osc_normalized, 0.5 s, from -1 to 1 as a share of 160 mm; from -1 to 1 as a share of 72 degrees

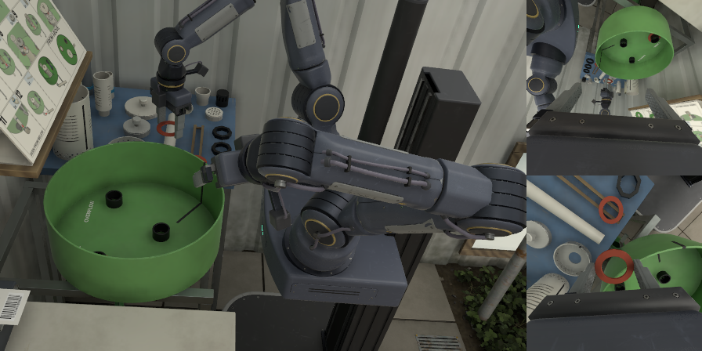R 427 -181 953, 0 0 -100, -67 74 0, 65. L 274 271 1182, 26 -63 -73, 93 38 0, 110. Base. Camera 307 965 1749, -9 -77 -63, -99 1 13

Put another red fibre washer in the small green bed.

[0.371, 0.574, -0.128, -0.003, -0.001, -0.075, -0.10, 0.001, 0.005, -0.001, 0.000, 0.000, 0.000, -1.00, 0.000, 0.000, 0.000]
